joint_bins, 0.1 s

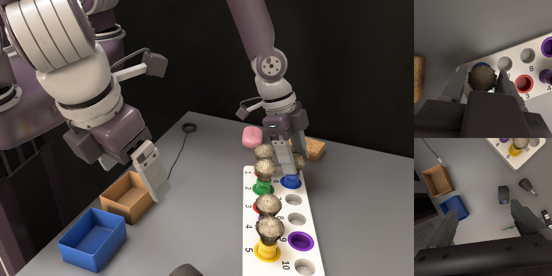R joints 24 -1 36 115 34 35 62, 348 -238 242, 12 29 -95, 91 -41 -1, 94. L joints -12 51 20 82 29 5 -37, 570 75 87, 36 -12 -93, -34 -94 -1, 57. Torso joints 870. Camera 550 -590 545, -22 82 -53, 97 26 0

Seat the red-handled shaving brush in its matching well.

128 128 128 128 128 128 128 255 128 122 130 133 128 128 127 154 128
